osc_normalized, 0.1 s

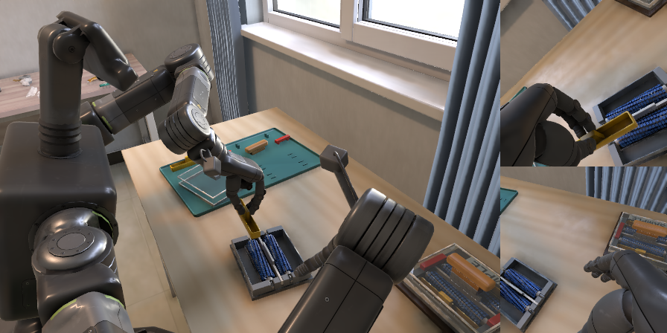R 444 -331 165, -32 54 -78, 95 15 -28, 96, tips 15 -12 123, 21 106 124, 4 106 125, -13 107 122, -28 104 102. L 409 -74 106, -7 1 -100, -100 5 7, 3, tips 15 -38 124, 23 -56 125, 7 -57 125, -10 -42 56, -22 -42 51. Base. Camera 199 -673 600, 30 79 -53, 91 -41 -9

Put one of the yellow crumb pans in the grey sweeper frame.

[0.000, 0.000, 0.000, 0.000, 0.000, 0.000, -1.00, 0.000, 0.000, 0.000, 0.000, 0.000, 0.000, 0.000, 0.000, 0.000, 0.000, 0.000, 0.000, 0.000, 0.000, 0.000, -0.051, -0.113, -0.034, -0.008, 0.005, -0.013, 1.00, 0.000, 0.000, 0.000, 0.000, 0.000, 0.000, 0.000, 0.000, 0.000, 0.000, 0.000, 0.000, 0.000, 0.000, 0.000, 0.000, 0.000, 0.000]
